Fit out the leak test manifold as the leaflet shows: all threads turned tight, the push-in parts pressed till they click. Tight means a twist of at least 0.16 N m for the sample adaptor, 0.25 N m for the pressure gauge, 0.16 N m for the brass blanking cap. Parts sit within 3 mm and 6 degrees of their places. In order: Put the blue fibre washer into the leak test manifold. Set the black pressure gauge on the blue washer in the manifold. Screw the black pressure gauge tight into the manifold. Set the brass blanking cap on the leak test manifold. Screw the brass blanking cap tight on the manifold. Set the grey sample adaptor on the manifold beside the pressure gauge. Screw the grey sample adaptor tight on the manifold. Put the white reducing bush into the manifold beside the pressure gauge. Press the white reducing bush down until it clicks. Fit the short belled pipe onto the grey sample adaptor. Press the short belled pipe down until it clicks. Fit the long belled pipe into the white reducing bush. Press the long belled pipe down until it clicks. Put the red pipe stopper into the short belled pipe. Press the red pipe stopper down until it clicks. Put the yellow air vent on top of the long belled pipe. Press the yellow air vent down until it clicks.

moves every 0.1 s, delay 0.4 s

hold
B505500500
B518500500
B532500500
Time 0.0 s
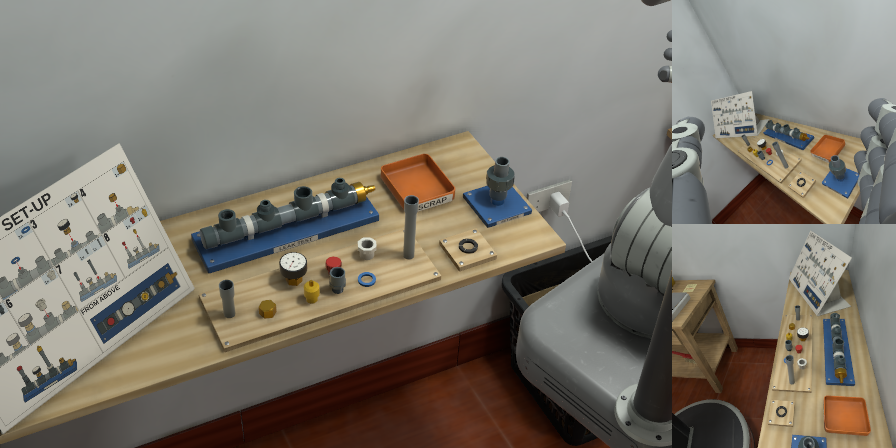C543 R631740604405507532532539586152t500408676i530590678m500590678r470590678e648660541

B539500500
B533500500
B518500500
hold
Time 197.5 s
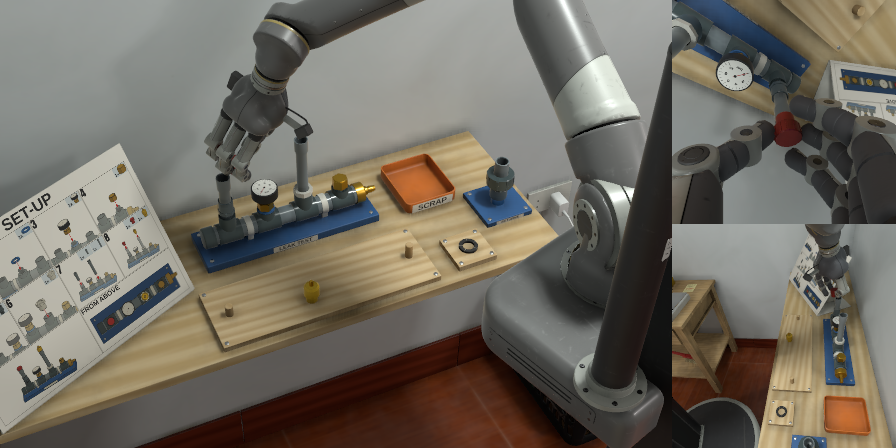C543 R449792612465594505447484417023t500479675i530514676m500526679r470513676e560683585

hold
Rt500509498m500483495
R500503500
R500506500501500500500
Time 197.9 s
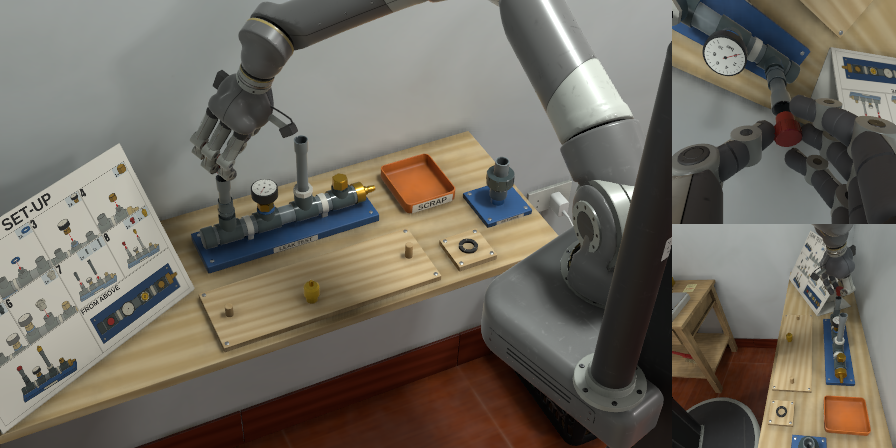C543 R447794613464593505447484417023t500479675i530514676m500526679r470513676e557686586

R500507500t500509497m500486496
R501506500t500507497i500501500m500487496r500501500
R501506500t500506498m500488497r500502501
R500505500t500505498i500502501
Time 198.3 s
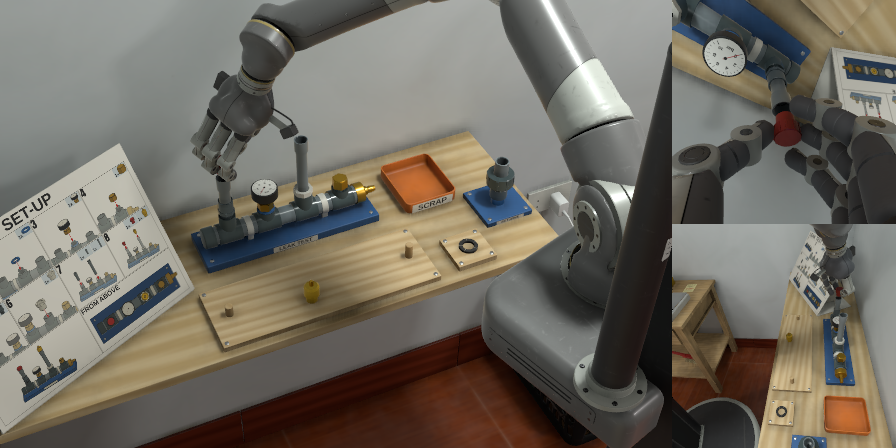C543 R447795613464593505447484417023t500479676i530514676m500525679r470513676e557687586

R500505500m500487496
R500506500
R500506500
R500506500
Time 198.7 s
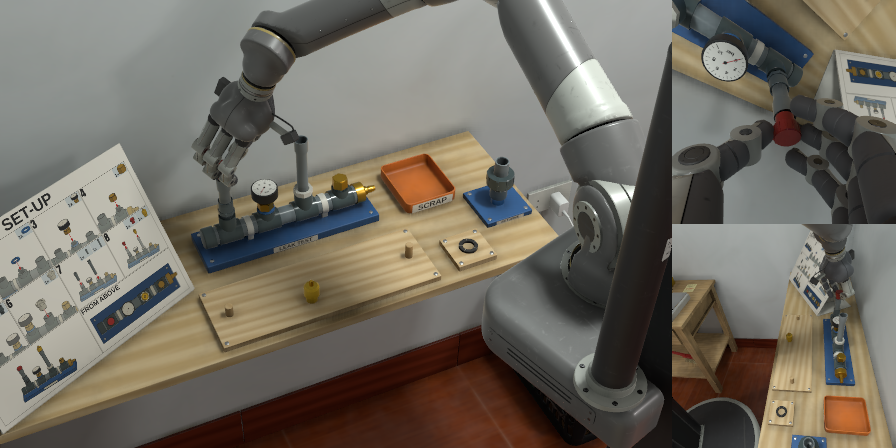C543 R447798613464593506447485417024t500478676i530515677m500525679r470514677e556688586

R501505500
hold
hold
hold
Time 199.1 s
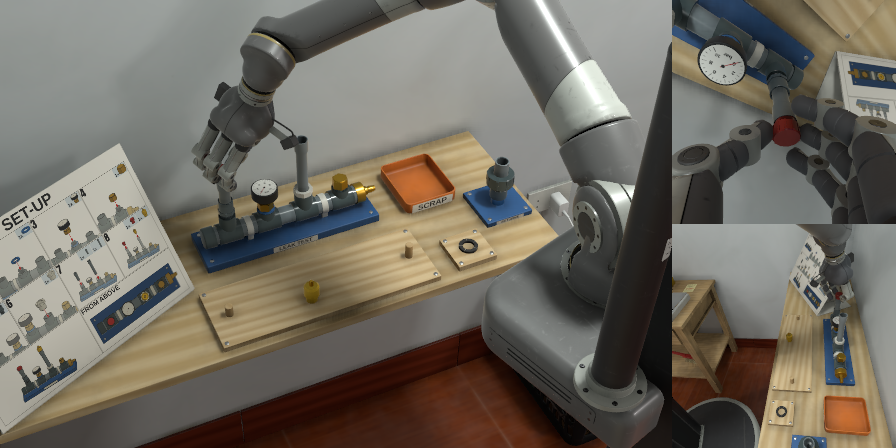C543 R447800613464593506447485417024t500478676i530515677m500525679r470514677e555689587

Rt500503499m500494498
R500500500500501500500t500499500m500501500
Rt500498500i500502500m500501500r500502500
R500499500t500497500i500504500m500502500r500504500
R498494499503500498500t500496500i500505500m500503500r500505500
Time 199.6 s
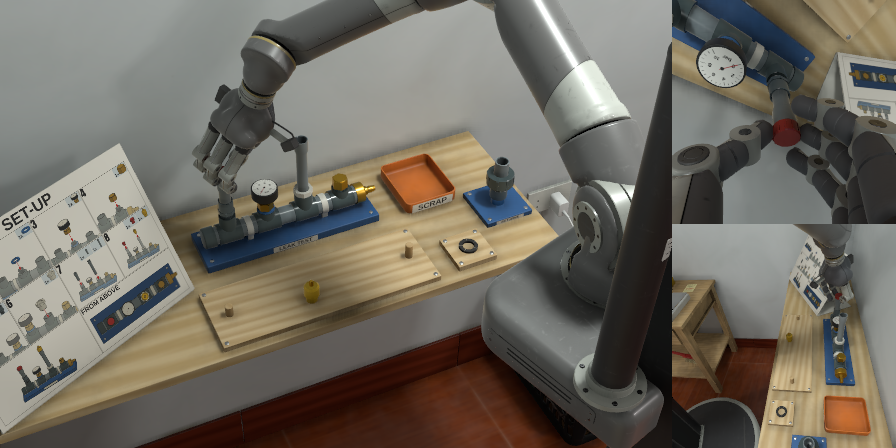C543 R447801613464593506447485417024t500478676i530515677m500525679r470514677e555689587

R497487498507501495500t500494500i500509501m500506500r500510501
R495484495509502493500i500508501m500504499r500509501
R495485495509502493500i500506501m500500499r500507501
R496491498506501496500m500496499r500504500
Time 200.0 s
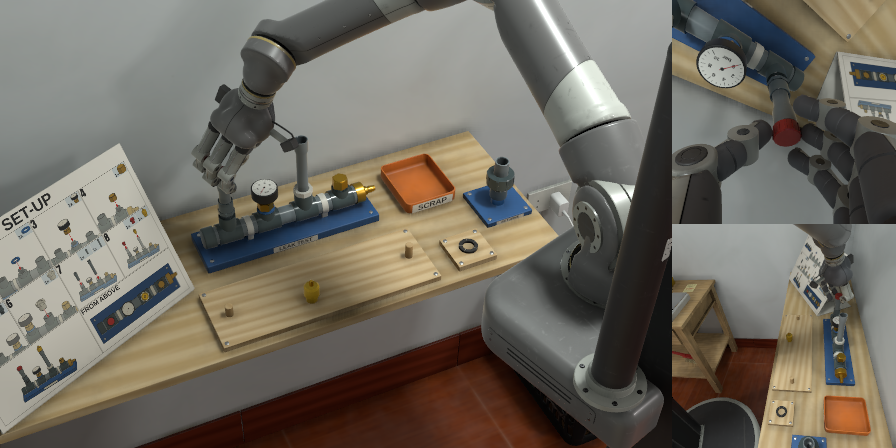C543 R447800613465594507446486417030t500475676i530519677m500528679r470517677e554688585

Ri500502500r500502500
R501500500
hold
Rt500505499i500496500m500496500r500496500
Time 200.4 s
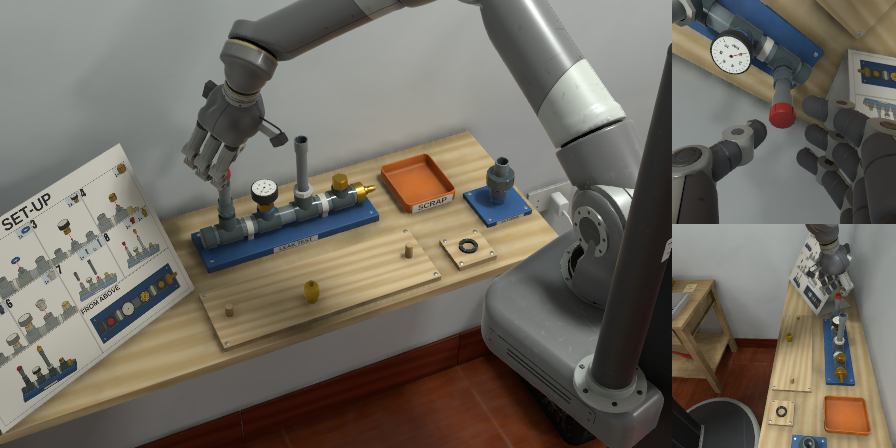C543 R445794612474595519443501418036t500470676i530527678m500529678r470527678e547681577

Rt500506499m500495500
Rt500506500i500495500r500496500
Rt500505500i500495500m500495500r500496500
Rt500504500i500495500m500495500r500496500
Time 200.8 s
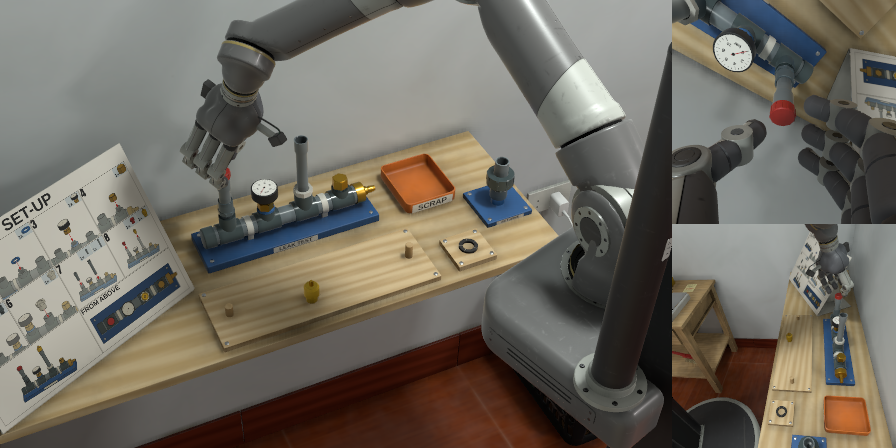C543 R445794611474595519443501418033t500471676i530527678m500527678r470527678e547681577

Rt500505500i500495500m500495500r500496500
Rt500505500i500495500m500495500r500496500
Rt500505500i500495500m500495500r500496500
Rt500505500i500495500m500495500r500496500
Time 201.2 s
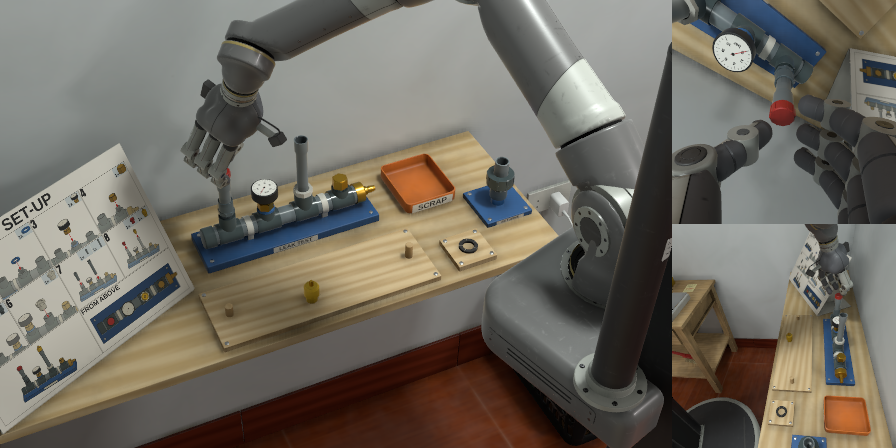C543 R445794611474595519443501418020t500477676i530520678m500521678r470521678e547681577

Rt500505500i500495500m500495500r500495500
Rt500505500i500495500m500495500r500495500
Rt500505500i500495500m500495500r500495500
Rt500505500i500495500m500495500r500495500
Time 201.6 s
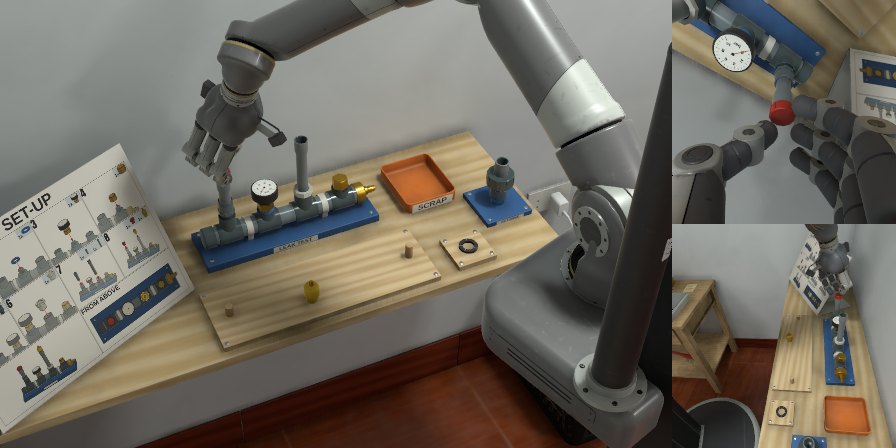C543 R445794611474595519443501417008t500483676i530514678m500515678r470516678e547681577

Rt500504500m500496500r500495500
Rt500501500i500499500m500499500r500499500
R500503500t500503499i500498500m500497499r500499500
R500506500t500504498i500498499
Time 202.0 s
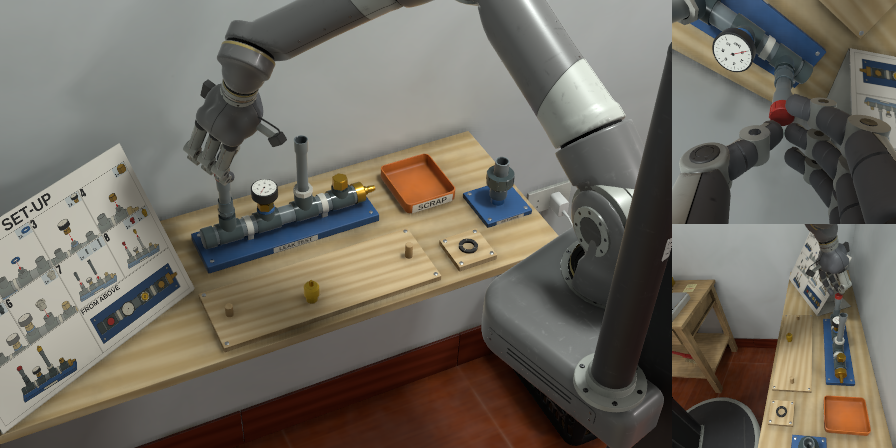C543 R445794611474595519443501417000t500488676i530509678m500510678r470511678e547681577

R500508500e498505503
R500509500t500505498i500498499m500496498r500498499e498506504
R501513500t500510496i500496498m500493497r500496498e497507503
R500516500500500499500t500513494i500494498m500491497r500494497e496508503
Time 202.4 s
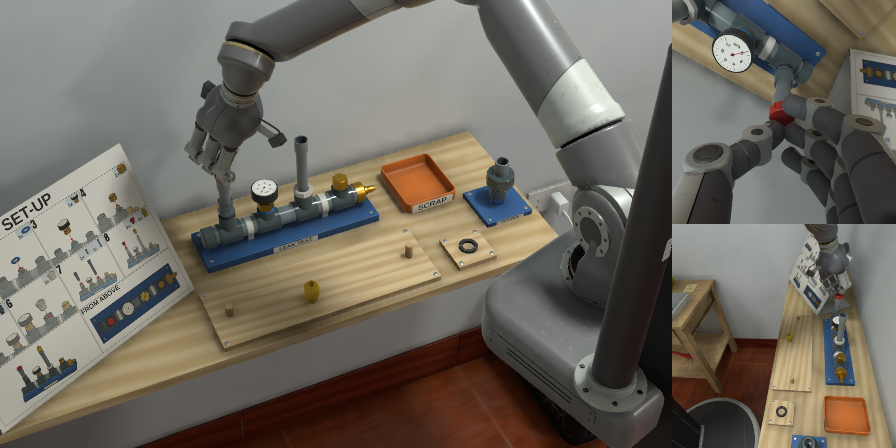C543 R445795612474594519444501417000t500489676i530506678m500510679r470509678e547682577

R500520499
R500523499i500498499
Rr500499500
hold
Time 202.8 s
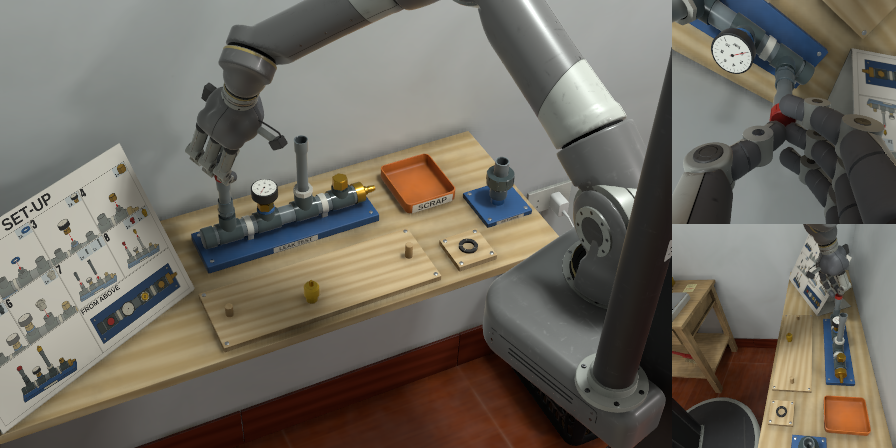C543 R445796612473594520444502417000t500491675i530502676m500510678r470505676e546683577

hold
R500511500t500508497i500503501m500493499r500502501
R502500498t500495500i500514503m500504500r500513502
R509488492498500500500t500481501i500525503m500514500r500522502
R518480484498499501500t500476502i500525502r500524502
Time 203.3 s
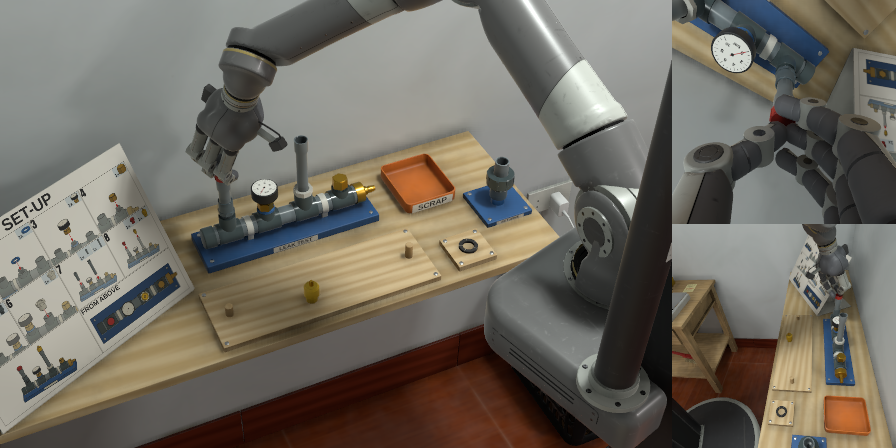C543 R445796612473594521444502417000t500492674i530500675m500510677r470503675e546683577

R529491476498498502500t500481501i500518500m500516500r500517501
R535512471497497502500i500509500m500511501
R536525470497497501500
R535527471497498501500t500498500
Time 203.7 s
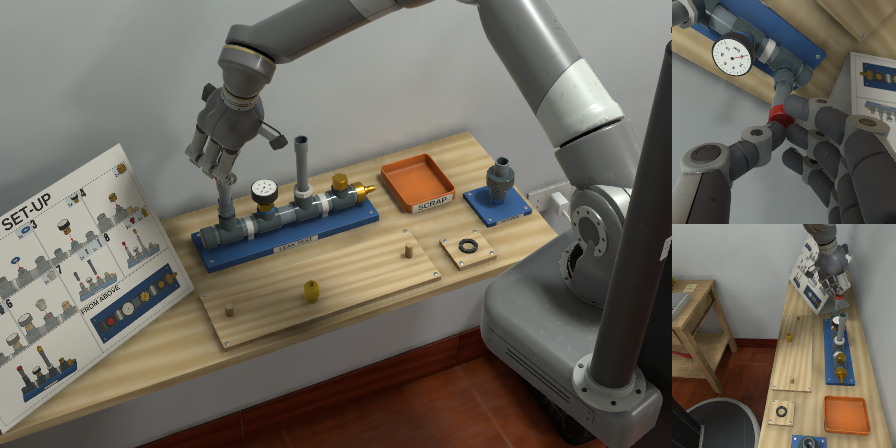C543 R447793609473595519444501417012t500482675i530517678m500517677r470518677e551677576

R534529470497498501500m500501500e507493497
R533531471498498501500e502495496
R531534472498498501500e493496492
R528533474498498501500e484496487
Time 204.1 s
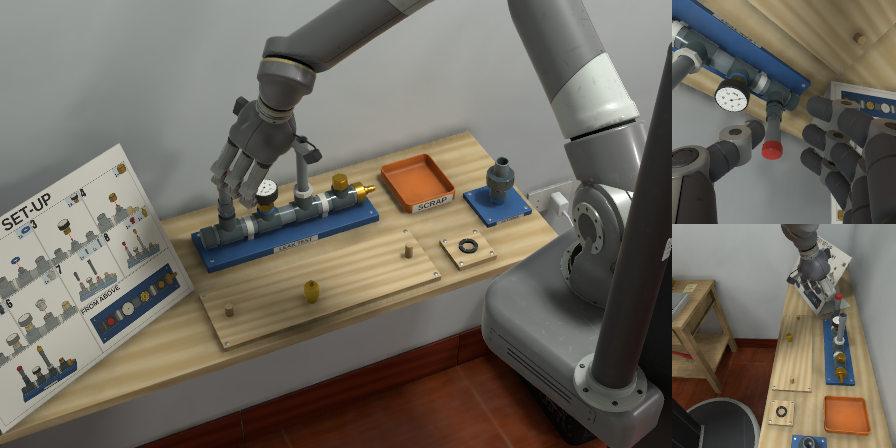C543 R462798597470594514447496415038t500468676i530530678m500530678r470530678e559670574

R519524482498498500500e483498488
R510513491e488499491
R506508496499500500500
R506508496
